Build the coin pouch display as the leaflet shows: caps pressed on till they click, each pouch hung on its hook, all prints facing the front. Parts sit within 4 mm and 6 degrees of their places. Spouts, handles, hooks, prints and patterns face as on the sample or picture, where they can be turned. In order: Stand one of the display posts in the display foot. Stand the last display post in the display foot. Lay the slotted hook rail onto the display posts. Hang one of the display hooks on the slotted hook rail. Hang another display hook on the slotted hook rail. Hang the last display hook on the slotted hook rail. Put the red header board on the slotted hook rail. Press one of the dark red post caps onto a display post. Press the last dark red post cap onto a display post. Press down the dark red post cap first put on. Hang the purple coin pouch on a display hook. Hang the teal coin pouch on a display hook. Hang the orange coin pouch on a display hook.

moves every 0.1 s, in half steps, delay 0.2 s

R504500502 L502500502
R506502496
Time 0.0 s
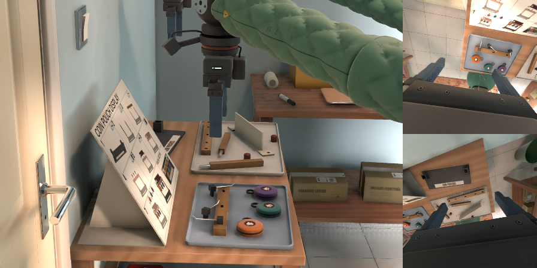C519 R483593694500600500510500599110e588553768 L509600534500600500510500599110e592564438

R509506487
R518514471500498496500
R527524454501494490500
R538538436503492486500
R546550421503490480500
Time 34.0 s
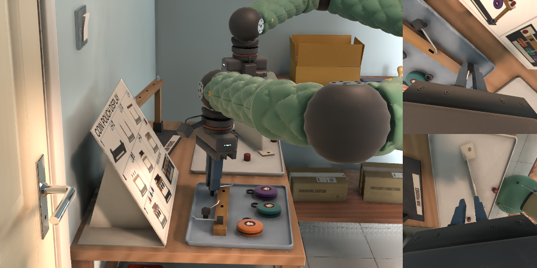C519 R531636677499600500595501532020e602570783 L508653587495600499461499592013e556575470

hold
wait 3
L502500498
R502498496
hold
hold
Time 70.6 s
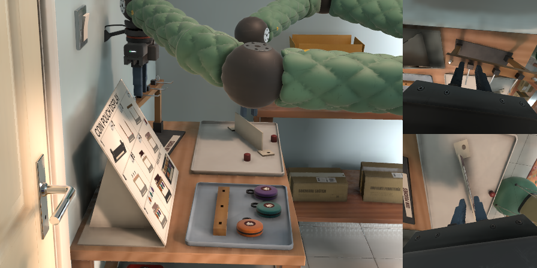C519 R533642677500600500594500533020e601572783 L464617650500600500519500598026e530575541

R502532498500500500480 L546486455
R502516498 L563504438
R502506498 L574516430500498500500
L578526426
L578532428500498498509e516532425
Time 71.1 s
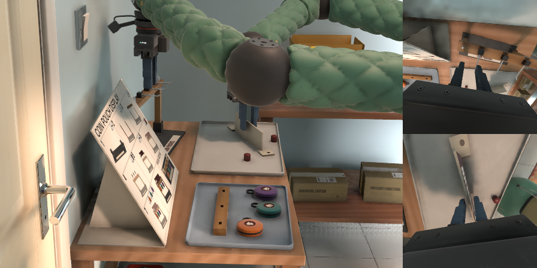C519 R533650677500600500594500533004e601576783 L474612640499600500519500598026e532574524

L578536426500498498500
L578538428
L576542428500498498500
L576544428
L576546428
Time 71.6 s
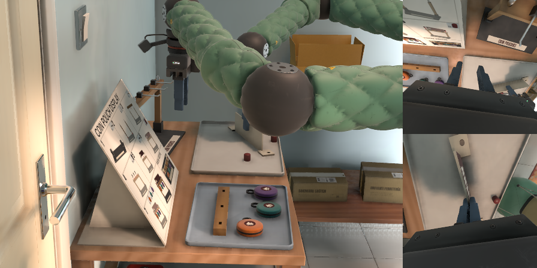C519 R533650677500600500594500533003e601576783 L493621622499600501518500598035e539580501

L576548428500498500500e532536432
L574550430e534532434
L572550430500498498500
L570556432
L568554434500498498500
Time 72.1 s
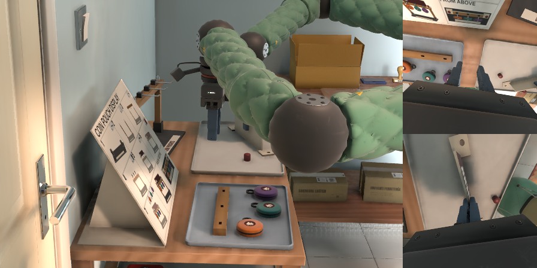C519 R533650677500600500594500533003e601576783 L512633603498600500516500599035e549586480

L561552443
L549548453498498500500
L532538470
L519530483
L508516494
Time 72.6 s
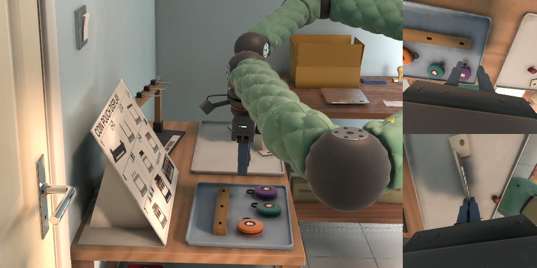C519 R533650677500600500594500533003e601576783 L527646589499600500514500599035e559593466

hold
hold
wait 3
L502500502
hold
hold
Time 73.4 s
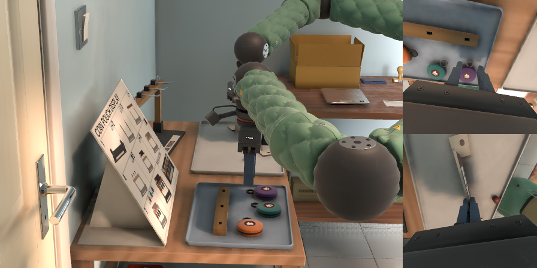C519 R533650677500600500594500533003e601576783 L528649588499600500514501599035e559594465

hold
R502490498
R500478498
R496458498500504500500
R488442497500506500500
R472424494500512500500e475472479
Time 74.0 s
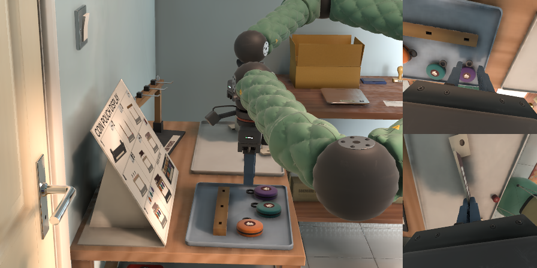C519 R533647677500600500594500533003e601574783 L528649588499600500514501599035e559594465

R454416493500516500500e462468466
R437414489500520500500e454468459
R425418486500520500500e445472453 Le490504509
R419424484500520500500e441476447
R413430485500520500500e439478443
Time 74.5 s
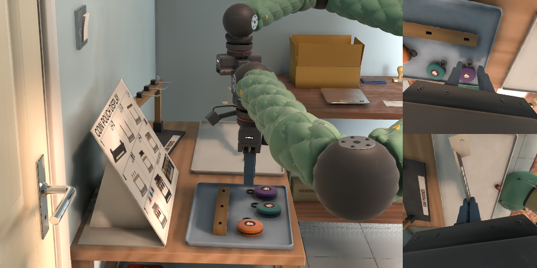C519 R522627675500600500598500520003e595565777 L528649588499600499514501599035e559594465

R413438485502520502500e436480437
R409440485502520502500e436484435
R405446485500520502500e434486430
R403452485500520502500
R399458484500520502500
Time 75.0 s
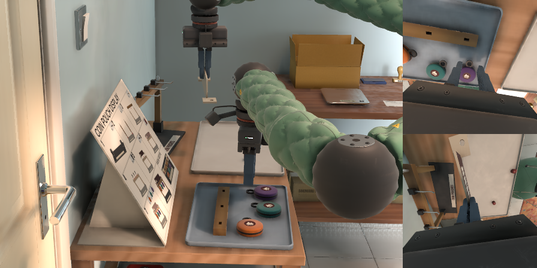C519 R498610672501600500600499502003e583557765 L528649588499600500514501599035e559593465

R399464484500518502500
R405476485500518502500
R419490488500516502500
R435508492500512502500e448518433
R456522494500508502500e457520444
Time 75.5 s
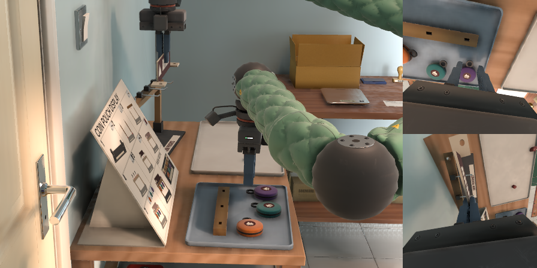C519 R473602668501600500599499485003e571554748 L528649588499600500514501599035e559593465

R474528497e463524456
R490526501500502500500e472532469
R498516500500502500500
hold
hold
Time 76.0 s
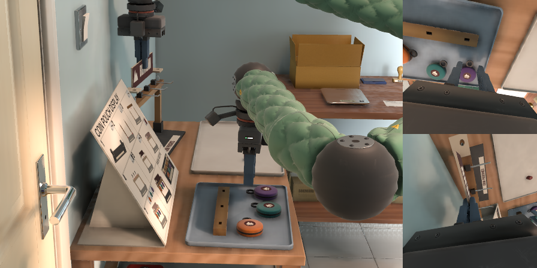C519 R463607667500600500598500480003e567555744 L528649588499600500514500599035e559593465

hold
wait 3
R504500502
R504500504
hold
hold
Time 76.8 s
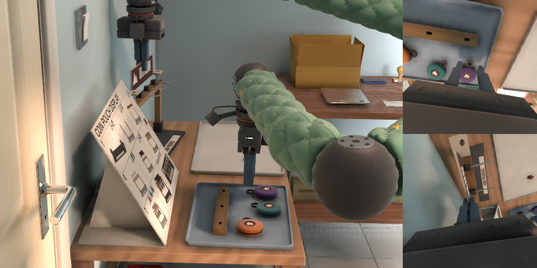C519 R464607667500600500598500480003e567555744 L528649588499600500514500599035e559593465

hold
R502504502
R502510502
R502516502
R502516502
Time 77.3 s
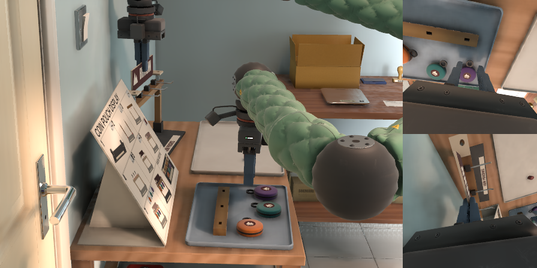C519 R464608667500600500598500480003e567556744 L528649588499600500514500599035e559593465

R502518502
R502518502
hold
R502504500
hold
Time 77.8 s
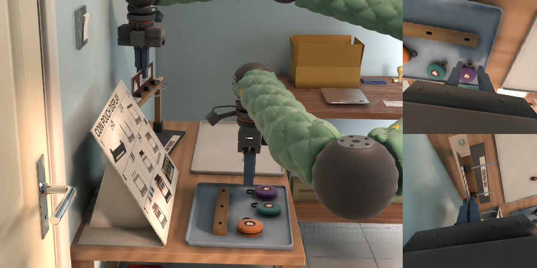C519 R464612667500600500598500480003e567558745 L528649588499600500514500599035e559593465

hold
hold
R502502502500500500513
hold
hold
hold
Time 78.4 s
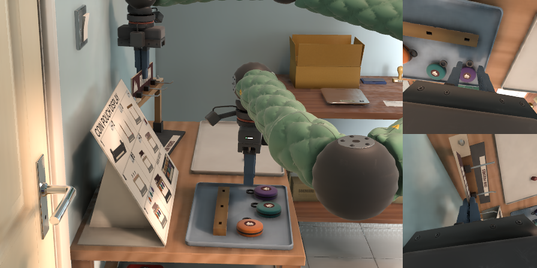C519 R464612667500600500598500480015e567558745 L528649588499600500514500599035e559593465

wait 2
R502490502
R502478502
R502460500
R506450500
R514452497
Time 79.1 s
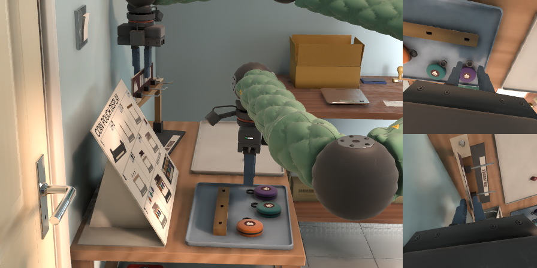C519 R463610667500600500598500480016e567556744 L528649588499600500514500599035e559593465

R526466493
R545488483
R563506478
R579526474500502500500e503516512
R588540469498504500517
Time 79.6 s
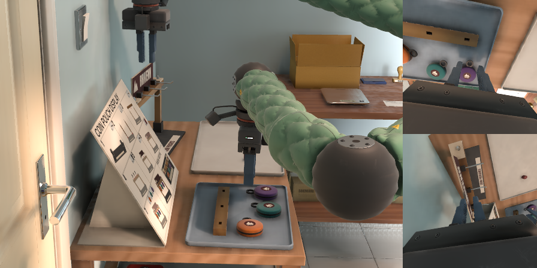C519 R470602664500600500598500480016e570553747 L528649588499600500514500599035e559593465

R590550467
R588554469500502500500
R588558467500502500500
R586560469500504498500e496530506
R586562469
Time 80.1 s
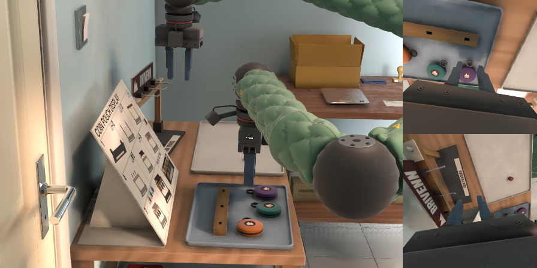C519 R492613656499600500597501478033e575557755 L528649588499600500514500599035e559593465

R584560469500504500500
R586566469
R582566469
R578568470500502498500
R575568472500504498500e483538491
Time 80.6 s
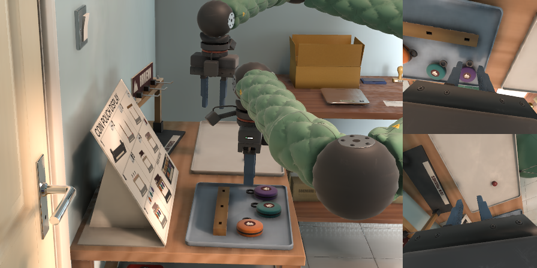C519 R513629648499600500597501475033e576562758 L528649588499600500514500599035e559593465

R565564476e486534493
R553556483
R533542488
R518528495
R508516498
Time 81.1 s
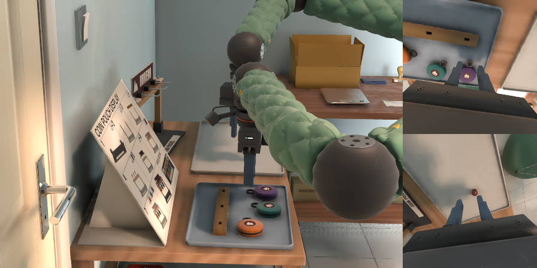C519 R529645642500600500596500473033e574568758 L528649588499600500514500599035e559593465

hold
hold
hold
hold
R502506502
R502514500498502502500
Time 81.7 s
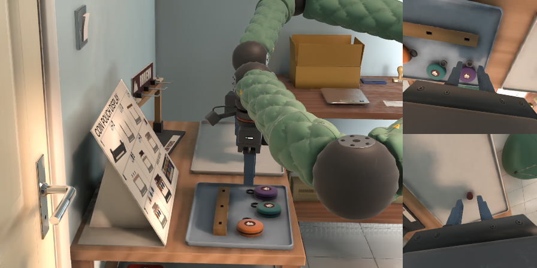C519 R530648641500600500596500473033e574569757 L528649588499600500514500599035e559593465

R502526500
R502532500
R502532502
R502524500
R502512500
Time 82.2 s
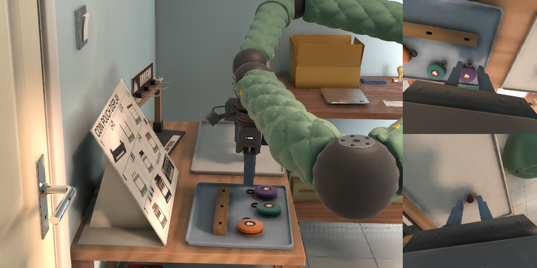C519 R530655641499600500596500472033e574573758 L528649588499600500514500599035e559593465

hold
hold
R502500502500500500467
hold
R502500500
hold
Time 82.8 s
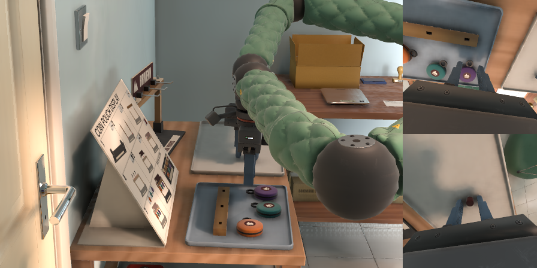C519 R530656641500600500596500472030e573574758 L528649588499600500514500599035e559593465

hold
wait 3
R502490502
R500476500
R488456501e493484488
R472442500
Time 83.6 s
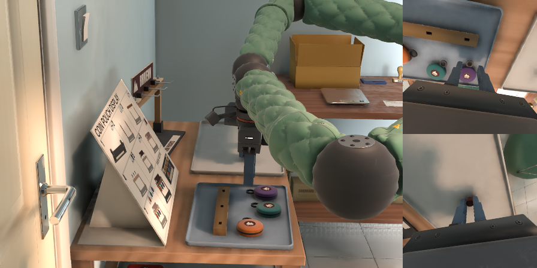C519 R530654641500600500596500472016e574573758 L528649588499600500514500599035e559593465

R448428499500498500500
R428426498
R416428497500498500500
R412430497500496500500
R410434497500496502500e469486454
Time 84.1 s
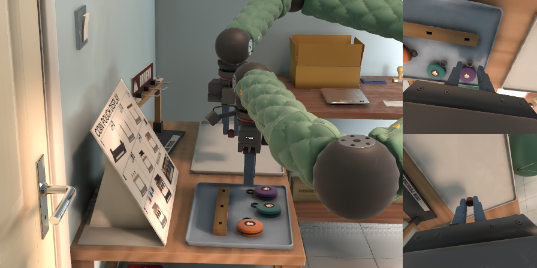C519 R515637641500600499596500474016e572564754 L528649588499600500514500599035e559593465

R408438499500496502500e467488450
R404440497e463494444
R402444499500498502500e461500440
R402450497500496502500e460504436
R400452498e458504428
